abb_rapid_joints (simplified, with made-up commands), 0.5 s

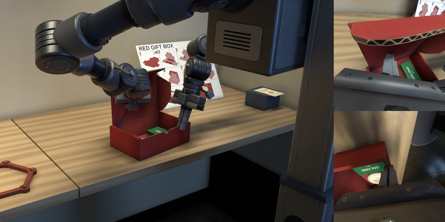R joints 66 25 -104 99 -50 -17 63, 429 -78 72, -1 34 -94, -100 -3 0, 3. L joints 64 28 -113 104 9 -50 -97, 558 52 146, 70 -41 -59, -51 -86 0, 0. Torso joints 848. Base. Camera -459 876 590, 67 -66 -33, -69 -72 4
T_ROB_R: MoveAbsJ [66.1,24.8,-103.7,98.8,-49.7,-16.9,63.2], v10, fine, tool0;
T_ROB_R: g_MoveTo 2.6;
T_ROB_L: MoveAbsJ [63.7,27.9,-113.0,103.9,9.1,-49.8,-96.7], v10, fine, tool0;
T_ROB_L: g_MoveTo 0.0;
Set_torso [847.7];
Set_base [0.0,0.0,0.0];

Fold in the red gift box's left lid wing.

T_ROB_R: MoveAbsJ [65.9,24.4,-103.7,98.2,-49.6,-16.9,63.1], v10, fine, tool0;
T_ROB_R: g_MoveTo 33.6;
T_ROB_L: MoveAbsJ [60.5,33.4,-112.9,113.6,11.3,-54.0,-92.5], v150, fine, tool0;
Set_base [0.1,0.0,0.0];
